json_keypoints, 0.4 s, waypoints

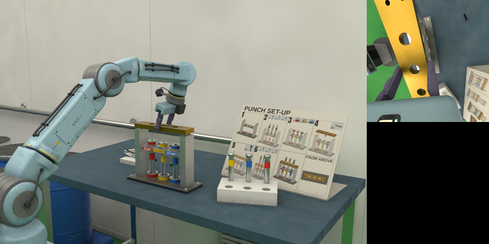R 684 -2 220, 0 34 -94, 100 0 -1, 51. Base. Camera -463 -901 497, 80 58 -18, 59 -81 0
{"arm": {"points": [684.2, -42.7, 332.5, 647.9, -1.6, 220.0, 719.3, -1.9, 219.5]}, "base": [0.0, 0.0, 0.000]}

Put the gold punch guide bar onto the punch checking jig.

{"arm": {"points": [684.9, -43.1, 326.6, 652.9, -1.6, 214.3, 714.9, -1.8, 213.7]}, "base": [0.1, 0.0, 0.000]}
